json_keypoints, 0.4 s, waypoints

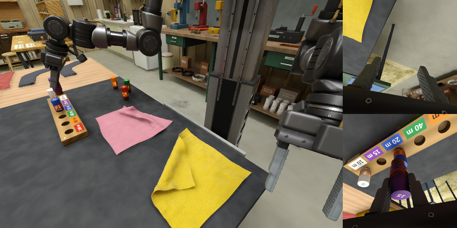R 495 -502 946, 38 -20 -90, 49 87 1, 30. L 432 298 946, 49 5 -87, -11 99 0, 66. Base. Camera 650 229 1189, -63 -53 -57, -63 78 -2
{"right": {"points": [450.4, -477.9, 1054.4, 483.2, -523.9, 945.6, 507.7, -480.8, 946.1]}, "left": {"points": [372.8, 291.9, 1050.1, 427.2, 341.0, 945.8, 436.8, 255.8, 945.9]}, "base": [0.0, 0.0, 0.000]}

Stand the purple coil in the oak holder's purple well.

{"right": {"points": [464.5, -541.9, 1019.6, 492.7, -590.0, 910.8, 519.5, -552.0, 910.9]}, "left": {"points": [373.7, 292.1, 1051.2, 426.7, 341.1, 946.1, 436.2, 255.8, 946.2]}, "base": [0.3, 0.0, 0.000]}
